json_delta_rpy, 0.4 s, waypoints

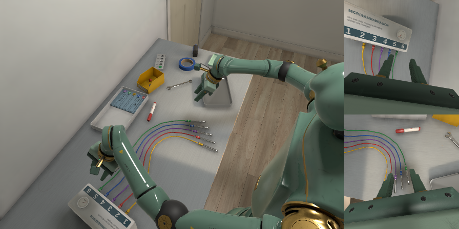R 525 -295 216, 42 20 -88, 41 -91 -1, 40. L 667 253 244, 32 31 -89, 95 -11 31, 40. Base. Camera 235 481 1054, 31 -56 -77, -88 -47 -1

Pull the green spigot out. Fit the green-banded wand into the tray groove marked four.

{"right": {"position": {"x": 0.1, "y": -0.6, "z": -93.7}, "rotation": {"roll": 0.0, "pitch": 0.5, "yaw": -0.1}}, "left": {"position": {"x": -0.3, "y": 0.1, "z": -94.5}}, "base": {"forward": 0.1, "left": 0.0, "turn_left": 0.0}}
